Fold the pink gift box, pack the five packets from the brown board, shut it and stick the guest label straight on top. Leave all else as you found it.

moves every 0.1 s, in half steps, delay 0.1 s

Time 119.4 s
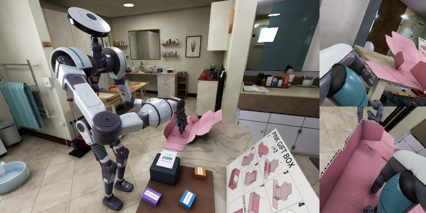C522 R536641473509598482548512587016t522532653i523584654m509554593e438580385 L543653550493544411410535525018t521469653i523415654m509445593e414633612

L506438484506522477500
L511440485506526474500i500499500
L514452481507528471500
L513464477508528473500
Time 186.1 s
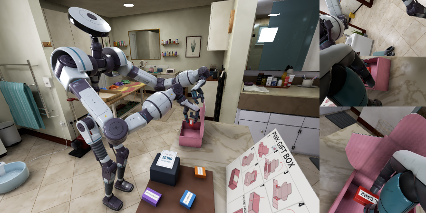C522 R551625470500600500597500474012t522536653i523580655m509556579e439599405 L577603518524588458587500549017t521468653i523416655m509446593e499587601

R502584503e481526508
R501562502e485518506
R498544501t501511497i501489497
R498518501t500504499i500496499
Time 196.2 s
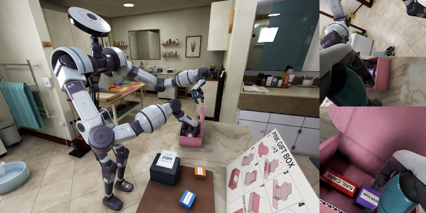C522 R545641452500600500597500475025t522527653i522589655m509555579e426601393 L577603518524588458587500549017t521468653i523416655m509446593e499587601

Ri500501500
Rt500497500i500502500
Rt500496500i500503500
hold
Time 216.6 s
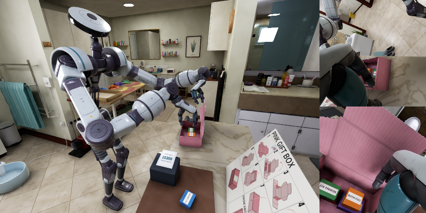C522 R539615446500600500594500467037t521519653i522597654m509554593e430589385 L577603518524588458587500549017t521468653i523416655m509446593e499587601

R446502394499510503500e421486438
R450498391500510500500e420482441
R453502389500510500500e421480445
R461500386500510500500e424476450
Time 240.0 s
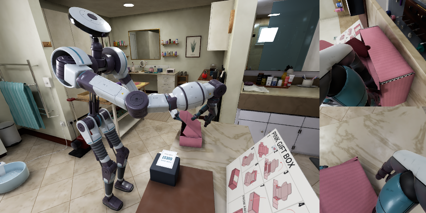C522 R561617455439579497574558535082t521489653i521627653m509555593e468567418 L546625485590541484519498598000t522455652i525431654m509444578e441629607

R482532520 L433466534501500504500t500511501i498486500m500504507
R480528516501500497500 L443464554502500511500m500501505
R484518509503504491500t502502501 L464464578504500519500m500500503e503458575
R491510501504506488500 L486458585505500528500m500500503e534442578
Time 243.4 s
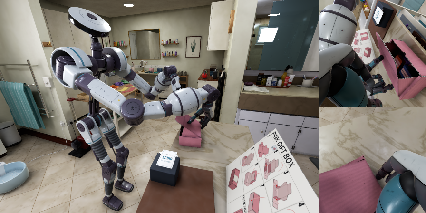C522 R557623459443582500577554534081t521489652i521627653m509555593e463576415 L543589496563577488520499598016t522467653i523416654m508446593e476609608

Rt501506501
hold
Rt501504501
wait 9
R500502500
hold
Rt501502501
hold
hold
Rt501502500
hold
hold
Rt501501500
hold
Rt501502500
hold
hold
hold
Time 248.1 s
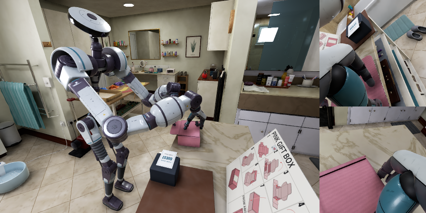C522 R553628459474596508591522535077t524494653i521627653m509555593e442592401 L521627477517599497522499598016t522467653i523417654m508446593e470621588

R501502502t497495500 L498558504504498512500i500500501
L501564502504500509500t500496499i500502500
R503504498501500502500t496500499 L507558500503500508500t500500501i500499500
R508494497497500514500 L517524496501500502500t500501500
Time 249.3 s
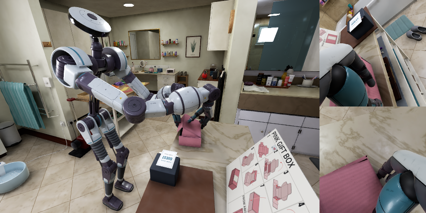C522 R557623460439579497574558534082t521489653i521627653m509555593e465574417 L529626475519598497521499598017t522468654i523416655m508446593e474619585

L532472490495500475500
L523480494493500473500
Rt502503501 L512484499493500473500i498499499
L503486501493500476500
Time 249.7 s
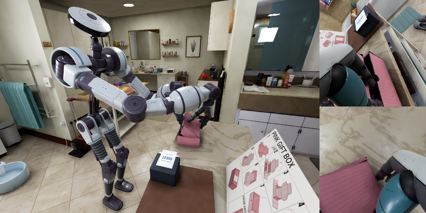C522 R557622459439579497574559534084t520485651i522624655m509555593e465573418 L534622473532595494522498598017t521468654i523416655m508446593e475618586

Rt502506502i501498500 L500486500494500477500i499500499
L499488498496498483500t500499500
Rt501504502i500500499
Ri500502499 L500500500499500498500t500499499
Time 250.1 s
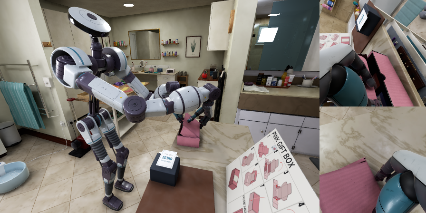C522 R557622460439579497574558534080t522488652i522621655m509555593e465573418 L534620473544589492521499598016t520468654i523417654m508446593e472620589

Rt500504501i500504499 Li499499501
Rt499504501i500505498
R496506498501500497500t498503501i500506498 L500502500498500494500t501500500
R493508497503504491500t500503501i500505498 L494508502496502483500
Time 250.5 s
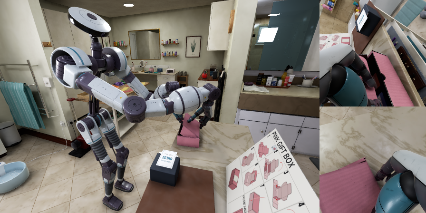C522 R557622460439579497574558534079t522490653i522623655m509555593e465573418 L534620473544589491521499598015t521467653i523417655m508446593e471620589

R489510498505506487500i500506498 L489512502495504475500
R485510496506508484500i500507498 L488512504493504473500
R485508496506508484500 L489510502492504471500i499499500e456518528
R485510496508508483500t500501500i500504499 L491512501492502471500
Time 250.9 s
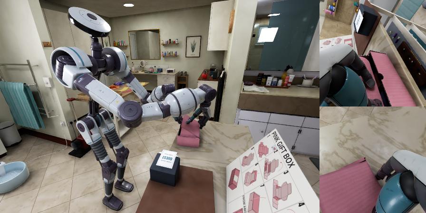C522 R555623459447585502581549532079t521492654i522628653m509555593e458579411 L533622474559579486524499597016t521467653i523417655m508446593e464623596

R489510498507506485500i499499500 L487508502495500479500
R492508498503504491500t501498500 L480498506i499498500
R494506499501502494500t501497499i500497501 L476490507500500500500
R496508501502500496500t501497499 L472492509501500504500
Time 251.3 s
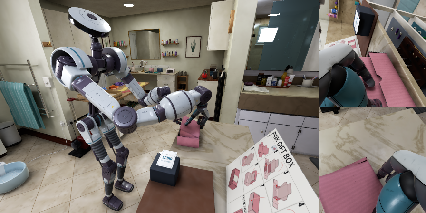C522 R554624459453588505585543531080t521491653i521628653m509555593e454583408 L530622475567573485524499597016t521467653i523416655m508446593e458625599

R496506501503500491500 L478486503503500508500i499500500
R494508499504500485500 L490480492504500512500i500501500
R491512497502500479500 L505476482503500515500
R489516495504500478500 L514480478504500517500
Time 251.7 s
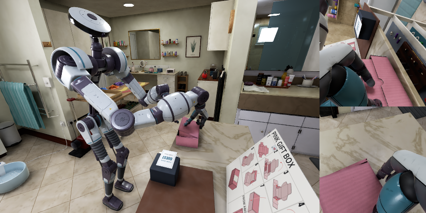C522 R553626459461592507588535531082t523488652i522626654m509555593e449587404 L526618474561578486524499597016t521467653i523416655m508446593e462624597

R491514497506500477500t501500501i500501500 L519486478504498517500
R491516497506500477500 L523490477504500517500
R492512498504500481500 L519496482505500514500
Rt497501500
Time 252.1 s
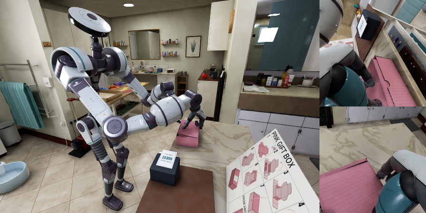C522 R552628459475596509592521532082t524489653i522627654m509555593e441593400 L530617470552584488524499597016t521467653i523416655m508446593e469621589

hold
Rt496500500 L501500502
Rt496501500
Rt496501500 L503504498
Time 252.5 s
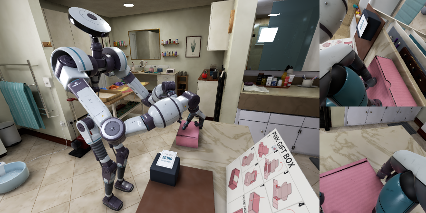C522 R552628459476597510593520532082t522488653i521627654m509555593e440594399 L530617470552585489524498597016t521467653i523416655m508446593e470621588

L511518495498504501500e493504497
L520534494498508501500
L518540495
R502496499t498504501 L509538499
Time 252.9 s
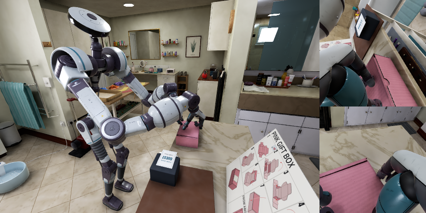C522 R552628459476597510593520532082t521488652i521627654m509555593e440594399 L533621469551585486527499596016t521467653i523416655m508446593e469622588

R513460494t500507501i500499500e514476493 L502534499
R520420486499498498500t500510501 L500530500
R501410470489490502500t501510500i500501500 L500520500
R470440453480482509500t501509500 L501518502
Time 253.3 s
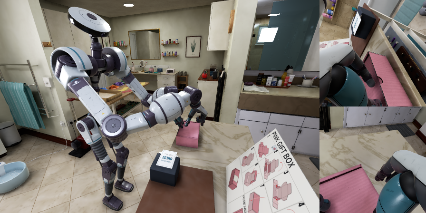C522 R554618457477597509593519533071t521497654i522622655m509555593e443589398 L533626468551585486528500596016t521467653i523417655m508446593e467623589

R447468437474476511500t500509500
R441474429471476510500t500510500
R436480428469474512500t500510500 L500516500506502501500
R437482429467474513500t500509500
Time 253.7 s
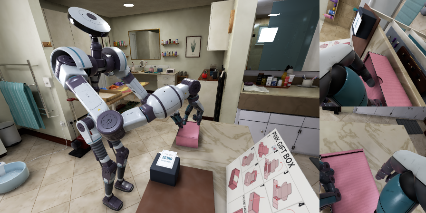C522 R541611442471594484584534543059t521511654i521626654m509555593e441579388 L533626468551585485528501596016t521467653i523417655m508446593e467623590

R437482429469474514500t500508500 L501516502
R437484429469474514500t500507500
R436486428469474514500t500507500
R435492426467474513500t500506500e470462453
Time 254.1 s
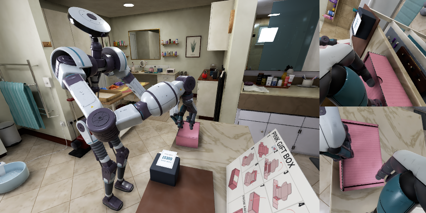C522 R530607429469587462574548548051t522519654i521626654m509555593e438575381 L533626468551585484528501596016t521467653i523417655m508446593e467623590

R432500423467474513500t500506500
R433508420467474513500t500506500
R430520417469474514500t500507500 Lt500500501
R436526421470476513500t500507499
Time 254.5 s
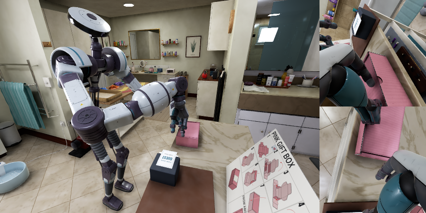C522 R515608411472571436559565547043t522528654i521626654m509555593e427568370 L533626468551585484528501596016t521467653i523417655m508446593e467623590

R457518445480484509500t500503500i500497501
Rt500505498i500485503m500500498
Rt500496500i500497501m500499500 Li500500501
Rt500498500i500498499
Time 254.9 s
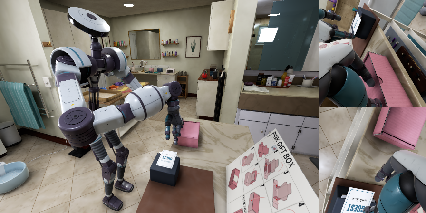C522 R509610404475564428553572545033t522532653i521617656m509555592e422567366 L533626468551585485528500596015t521467654i523417655m508446593e467623590

Ri500499499m500500501
Rt500502500i500493499
R502502496t500501500i500491499
R501502494i500490499
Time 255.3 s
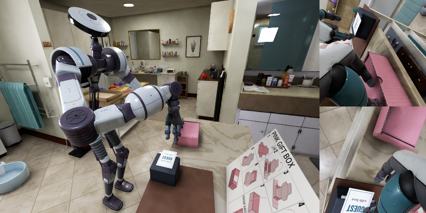C522 R509610404475564428553572545033t522531653i521613655m509554593e422567366 L533626468551585485528500596016t521467654i523417655m508446593e467623590

Ri500490500 Li500499500
Ri500490500
Rt500501500i500490500 Lt500500499
Ri500490500
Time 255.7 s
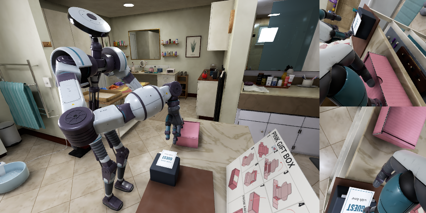C522 R509610403475564428553572545026t522531653i522600654m509554593e422566366 L533626469551585485528500596016t521467654i523417655m508446593e467623590

Rt500502500i501490500 Li500499500
Rt500502500i501489500
Rt500502500i501490500
Rt500504499i500496499m500500499
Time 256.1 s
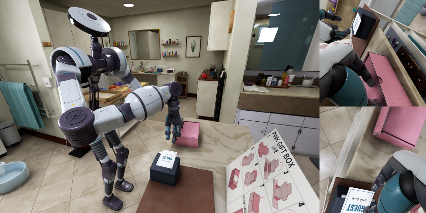C522 R509610403475564428553572545018t522533653i522587654m509554593e422567366 L533626468551585485528500596016t521467653i523417655m508446593e467623590

Rt501517496i502487497m500500496
Rt499500500i500499500m499500500
Rt500499500i500500501m500500501
R502502499t499492502i499507502m500500502
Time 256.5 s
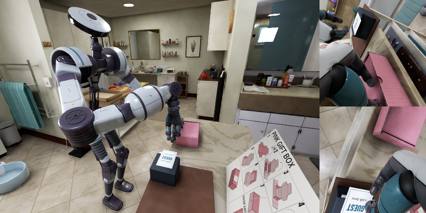C522 R509610403475564428553572545007t522540652i523579654m508554592e422566366 L533626468551585485528500596016t521467653i523417655m508446593e467623590

R502526496t500498501i499502501 L503500501
R502562496t501507498i501492498m500500498 L505476504505500504500i501500500
R499582491t500499500i500498500m500500501 L526458516506500513500t500497500i500504500
R496572483m500500501 L553448534509500523500t500496500i500506499m500500499e561460487
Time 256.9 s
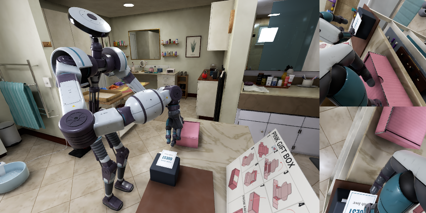C522 R509617403474564428553572545006t522540652i524578654m509554592e421569366 L534623469550586486528499596016t521467653i523416655m508446593e468622590

R491548472 L572460552511500534500t500501500i500501500m501500500e569450484
R485528464 L577470559513500540500t500499500i500501500
R490506471t500503500i500497500 L580472559513498540500t501493498i501508498m500500499
R494500487i501496499m500500499 L580472559513498540500t500501500i499500500m500500499
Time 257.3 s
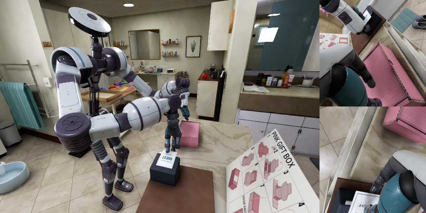C522 R507625396474564428553572545012t521536653i523580655m509554593e415571364 L549615481526596493528499596009t522463652i523422654m509446592e484610586

R499498503t500499500i500499500m499500500 L580474559513498540500t500502501i500497501m500500501
R502494506t500501500i500498500m500500501 L582474560513500540500t499503501i499496501m500500501
R503494505t500503501i500498501m500500501 L559482544509500530500i500499500
R502498506i500496500 L526492521
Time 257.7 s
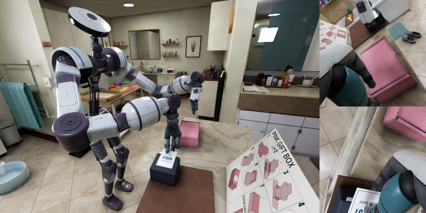C522 R507624397475564428553572545008t521538653i523577655m508554593e416571365 L563610492501600500528499596012t521465653i523420655m509446593e497598582

R502500506t500504500i500495500
R498500504t500506500i501495500
Rt500506500i501495500
R500502500t500505500i501495500
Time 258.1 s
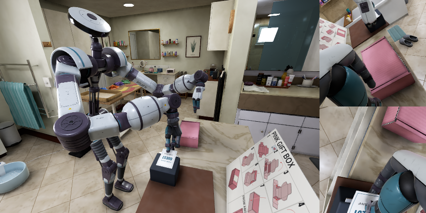C522 R507624398475564428553572545000t521544654i524571655m508554593e416571365 L563609493500600501528499596012t521465653i523420655m509446593e497598582

R502488499t500506500i500495500e504488495
R499466496t500506500i500495500
R495440489t500505498i500495498m500500499
R494424485t502515494i503485494m500500497
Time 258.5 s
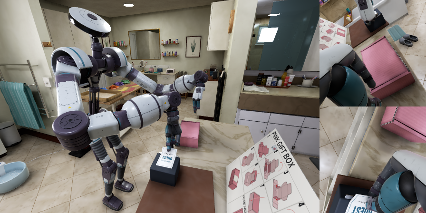C522 R507618397475564428553572545000t521549654i525567656m508554593e416568363 L563610493500600501528499596012t521465653i523420655m509446593e497598582

R494414480501498502500t503524489i505475488m500499496
R495408482498496501500t503527488i505473487m500500496
R503428501498486501500m500500496
R516456530501472502500m500500496
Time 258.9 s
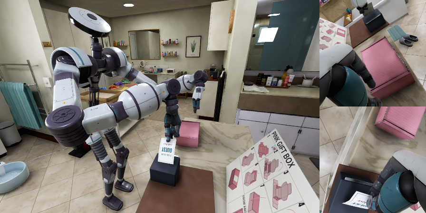C522 R506602393477564427552572546000t521551652i525565654m508554589e416563361 L563610493500600501528499596012t521465653i523420655m509446593e497598582

R524482552501462502500m500500496
R528492558501460502500t503521491i504477490m500500496
R528498558500460500500t502515495i502484494m500500496
R528500558503460501500t502511497i502488496m500500496e525494515
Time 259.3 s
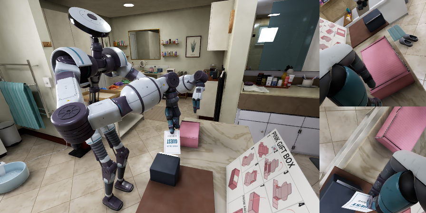C522 R513598405498565424536572560000t521551652i525565655m508554583e422560363 L563610493500600501528499596012t521465653i523420655m509446593e497598582

R527500557503458501500t502513496i502486495m500500496
R526498555503458501500m500501497
R526504555503458501500t503516494i503483493 L500504500
R527504554503460501500t503514495i503485494m500501499
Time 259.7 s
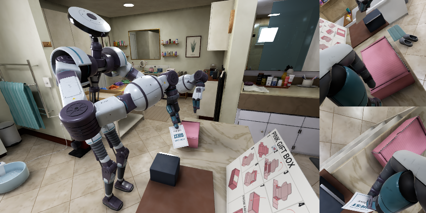C522 R519598416519566427517571569000t521551653i525565655m509555579e426560366 L563610493500600501528499596012t521465653i523420655m509446593e497598582

R529502556504460502500t503516494i503483493
R529504556504460502500t503519492i503481491
R527504554504458502500t504522491i504478490
R527504554504458502500t504524489i505475488
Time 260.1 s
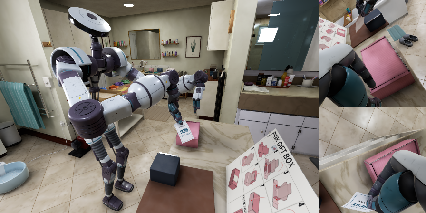C522 R525599426535567435499570572000t521551652i525565654m509556578e430560369 L563610493500600501528499596012t521465653i523420655m509446593e497598582

R528506551504458502500t504526488i505473487
R528508551504460502500t504526489
R529510553505460504500
R529510553505460504500t504525490i504474488
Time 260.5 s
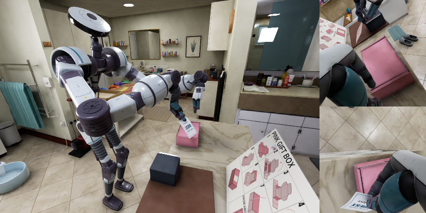C522 R531600437551570450477567570000t521552652i526565655m509556578e435561372 L563610493500600501528499596012t521465653i523420655m509446593e497598582

R531510552503458505500t504523490i504475488
R530510550503458505500t504524489i504474487
R531510552503460505500t504523490i504475488
R531510549503460505500t505525489i505474488
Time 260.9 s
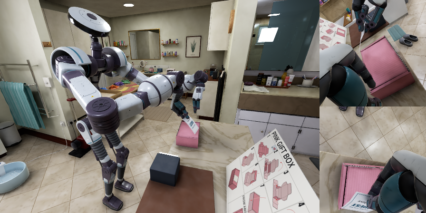C522 R537602448560573468455565562000t521552652i526565654m509556578e441561377 L563610493500600501528499596012t521465653i523420655m509446593e497598582

R523506537502470503500t504522491i504478490
R511502516t504519492i503480491
Rt504516494i503483493
Rt503510497i502489496
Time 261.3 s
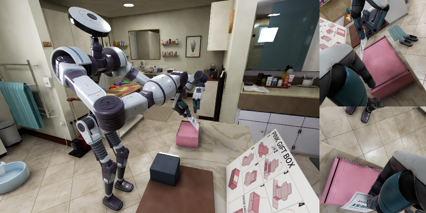C522 R541603455563574479444563555000t522551652i527565655m509556578e445561382 L563610493500600501528499596012t521465653i523420655m509446593e497598582

hold
hold
Rt503511496
R499500503
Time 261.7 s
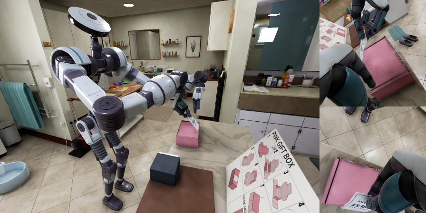C522 R541603455563574479445563555000t521551653i526565655m509556578e445561382 L563610493500600501528499596012t521465653i523420655m509446593e497598582

L499500503
hold
hold
hold
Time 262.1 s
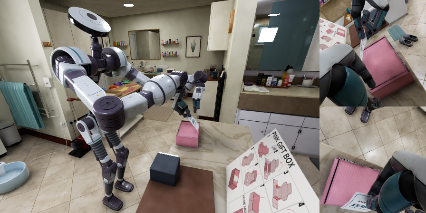C522 R541603455563574479445563555000t522551653i526565655m509556578e445561382 L563610493500600501528499596012t521465653i523420655m509446593e497598582

R498510501498498501500
R497518499498496501500
R496524501497494502500
R497522499496496501500
R498514501
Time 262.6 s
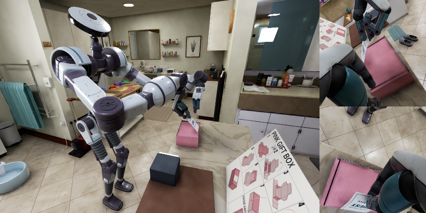C522 R540606455563575479443563553000t522551653i526565655m509556578e445562382 L563610493500600501528499596012t521465653i523420655m509446593e497598582

hold
hold
R500500500
hold
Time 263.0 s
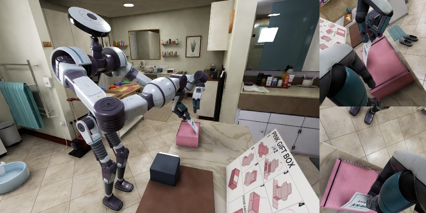C522 R540608456563574479443564551000t522551653i526565655m509556578e445563382 L563610493500600501528499596012t521465653i523420655m509446593e497598582

R500502500
R500506500
R502510499
R502510499
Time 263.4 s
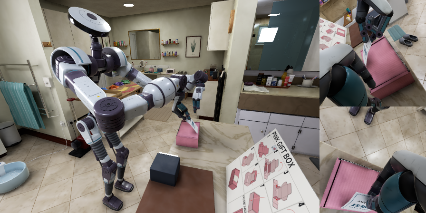C522 R540608456563574479443564551000t522551653i526565655m509556578e445563382 L563610493500600501528499596012t521465653i523420655m509446593e497598582

R502508499
R500510500
hold
R500504500
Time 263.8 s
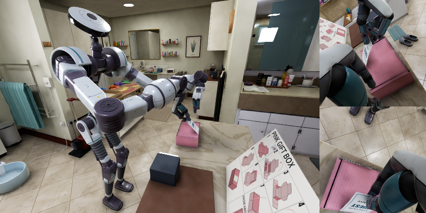C522 R541610455563574479442564551000t522551653i526565655m509556578e445564382 L563610493500600501528499596012t521465653i523420655m509446593e497598582

R497504499e499496496
R492510503499500498500t504511496
R486514505499500496500
R485514506499500496500
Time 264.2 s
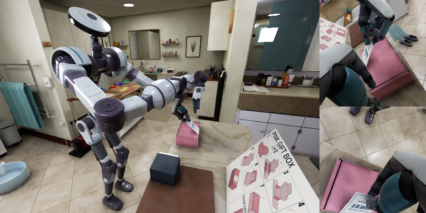C522 R540612455564574478443564551000t522551653i526565655m509556578e445564382 L563610493500600501528499596012t521465653i523420655m509446593e497598582

R485512503499500496500
R492508503
hold
hold
